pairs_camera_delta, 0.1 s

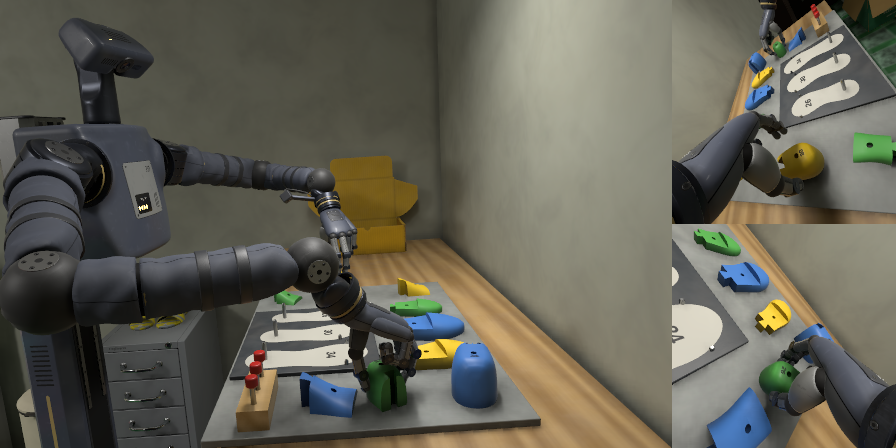R 70 230 736, 6 98 18, 92 -13 38, 40, tips 15 19 124, 25 74 125, 7 75 125, -10 40 59, -21 40 53. L -3 100 1204, 6 98 18, -36 -14 92, 73, tips 15 -3 124, 24 -91 125, 7 -91 125, -10 -40 66, -21 -39 60. Camera 402, -6 -98 -17

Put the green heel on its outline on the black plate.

R: position x=-1 y=-18 z=-2 grip=-15 thumb thumb_x=+4 thumb_y=+36 thumb_z=-12 index index_x=-3 index_y=-19 index_z=-5 middle middle_x=+0 middle_y=-18 middle_z=-6 ring ring_x=+0 ring_y=+0 ring_z=-1 little little_x=+0 little_y=+1 little_z=-1 | L: position x=+0 y=+0 z=+0 grip=+1 thumb thumb_x=+0 thumb_y=+0 thumb_z=+0 index index_x=+0 index_y=+0 index_z=+0 middle middle_x=+0 middle_y=+0 middle_z=+0 ring ring_x=+0 ring_y=+0 ring_z=-1 little little_x=+0 little_y=+0 little_z=+0
